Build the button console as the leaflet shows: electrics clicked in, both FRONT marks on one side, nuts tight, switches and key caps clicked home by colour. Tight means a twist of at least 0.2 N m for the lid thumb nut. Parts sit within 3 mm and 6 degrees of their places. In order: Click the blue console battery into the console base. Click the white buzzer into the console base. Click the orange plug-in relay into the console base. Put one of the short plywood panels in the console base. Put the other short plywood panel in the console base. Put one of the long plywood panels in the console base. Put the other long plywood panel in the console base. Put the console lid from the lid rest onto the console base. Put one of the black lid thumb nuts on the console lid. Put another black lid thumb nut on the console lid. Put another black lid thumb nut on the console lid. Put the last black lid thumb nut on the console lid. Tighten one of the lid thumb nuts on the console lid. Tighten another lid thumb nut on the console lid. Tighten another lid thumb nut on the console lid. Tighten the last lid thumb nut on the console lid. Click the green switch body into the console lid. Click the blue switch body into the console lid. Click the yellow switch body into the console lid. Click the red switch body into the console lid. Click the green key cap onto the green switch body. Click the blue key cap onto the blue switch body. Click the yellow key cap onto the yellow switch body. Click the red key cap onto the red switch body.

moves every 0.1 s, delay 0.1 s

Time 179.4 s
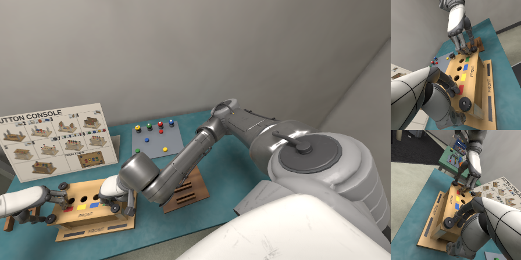C547 R434643299500600500400500510044t514521634i526582636m507580635r489543571e528596353 L380644289500600500431500428044t514479634i525419636m507419635r489457571e363596186 E462547

R490499482m500501500e482503495 L505499479
R498499479 L516499481
R502499480i500501500 L519499485i500505499
R515499483 L523499499m500504500
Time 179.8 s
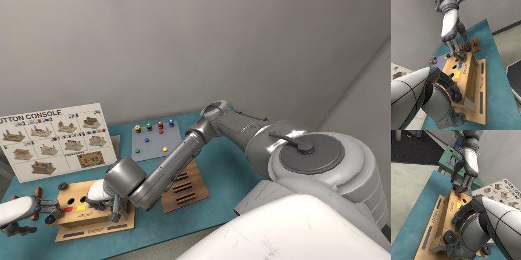C547 R428643293500600500400500510047t513518634i526580636m507581635r489543571e518597350 L380643281500600500431500428046t514479634i525418636m507415636r489457571e364594177 E462547

R526499490 L523499515i500501500m500505499
R524500505 L511499521m500502500
R514500518 L495499519
R507500524m500495499 L486499516m500499500
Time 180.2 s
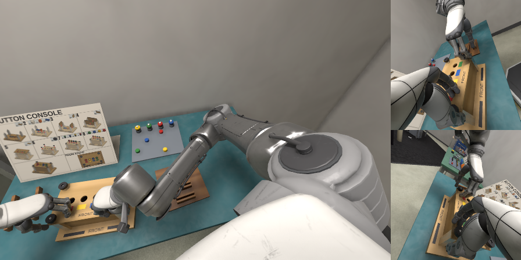C547 R435643291499600500400499510046t514521634i526581635m507585636r489543571e523599351 L386643286500600500431500428043t514479634i525420635m507420635r489457571e364596183 E462547

R503500523m500493499 L485499514
R488500517i498493500e496488506 L483499501
R474500508i498492499m500499500 L481498486
R477498493i500498500m500501500 L491499478
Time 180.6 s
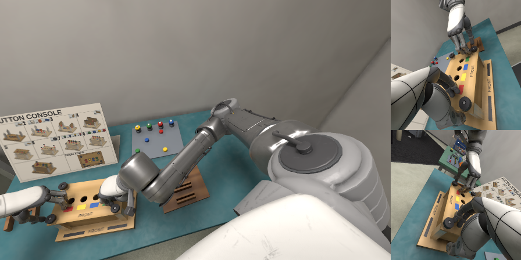C547 R432643299500600500400500510043t514521634i525581636m507580635r489543571e524594353 L378644288500600500431500428043t514479634i525420635m507419635r489457571e363594184 E462547

R492499483 L505500481
R507499484i501501500 L515499493
R515499490 L516498504
R512499497 L511499507
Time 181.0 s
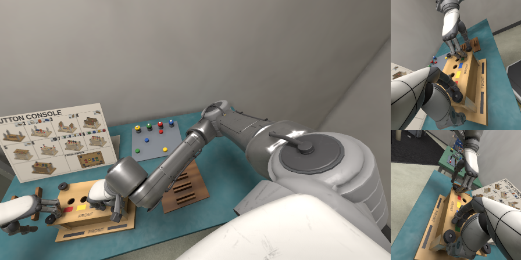C547 R430643294500600500400500510043t514521634i526580635m507581635r489543571e522597352 L380644284500600500431500428044t514479634i525419636m507419635r489457571e364594181 E462547

hold
hold
hold
hold
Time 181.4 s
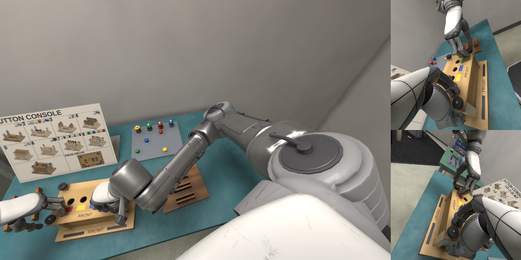C547 R432643294500600500400500510043t514521634i526580635m507581635r489543571e522597351 L381644285500600500431500428043t514479634i525420636m507419635r489457571e364595182 E462547

hold
hold
R502499500 L502498501
hold
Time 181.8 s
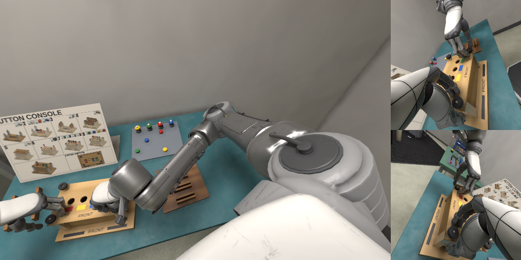C547 R432643294500600500400500510043t514521634i526580635m507581635r489543571e522597352 L381644285500600500431500428043t514479634i525420636m507419635r489457571e364595182 E462547

R502499499 L502499500
hold
hold
R508499491 L513498498
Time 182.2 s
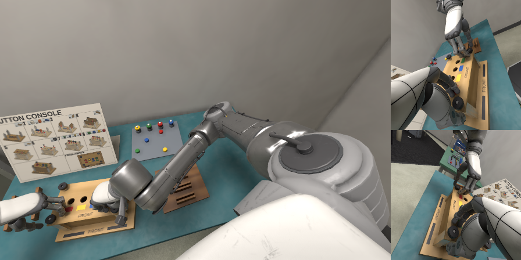C547 R432643293500600500400500510043t514521634i526580635m507581635r489543571e522597352 L382644285500600500431500428043t514479634i525420636m507419635r489457571e364595182 E462547

R513500486 L522498498
R513500496 L513498504
R510499512e513491508 L496499510
R507500522m500494499e516486512 L486499515
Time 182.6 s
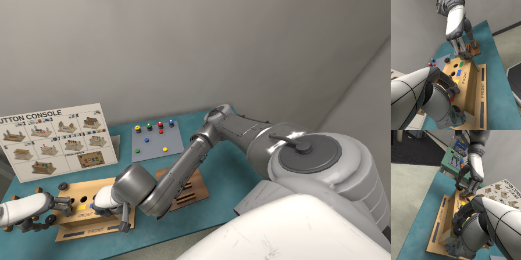C547 R435643291500600500400500510046t514521634i526580635m507586636r489543571e524599351 L387643286500600500431500428044t514479634i525420636m507419635r489457571e364596183 E462547

R503501525i499499500m499491499 L485499515
R488500519i498494500m499493499 L482499502
R475499508i498492500m500499500 L481499486
R478498492i499498500m500501500 L491499478
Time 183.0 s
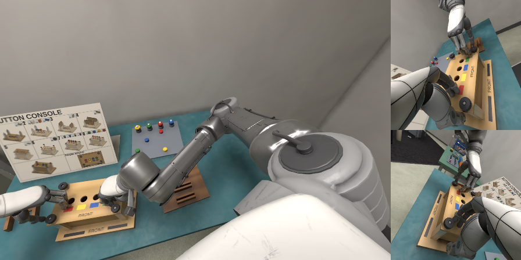C547 R434643298500600500400500510043t514521634i526582636m507579635r489543571e527595354 L380643289500600500431500428044t514479634i525420636m507419635r489457571e363595186 E462547

R490499482m500502500 L505499478
R498499479i500501500 L515499481
R502499480 L519499485
R514499484e501505497 L523500500i500504500
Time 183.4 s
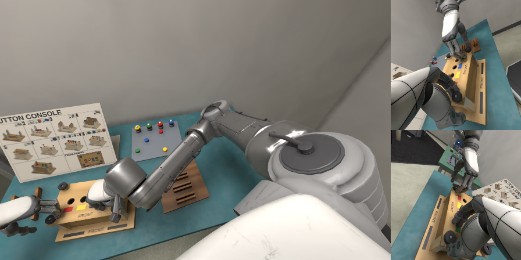C547 R428643294500600500400500510046t513518634i525580636m507580635r489543571e519597351 L380643282500600501431500428047t514479634i526417636m506416636r489457571e364593178 E462547

R526499491 L523499515i500501500m500505499
R524500505 L511499521
R514500517 L496499519i500499500m500501500
R507500524 L487499516
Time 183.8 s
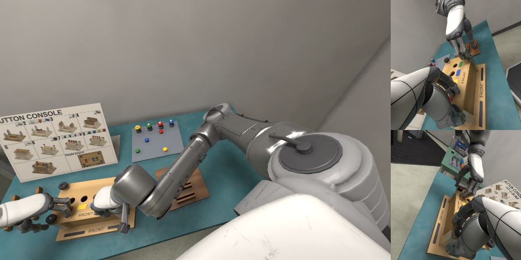C547 R435643290499600500400499510046t514521634i525580636m507585636r489543571e523599351 L387643286500600500431500428043t514479634i525420636m507420635r489457571e364596183 E462547

R503500524m499492499 L485499513
R488500518i498494499m500495499 L482499501m500499500
R475500508i499492499m500499500 L481498486
R477498493i500498499m500501500e475498496 L491498479
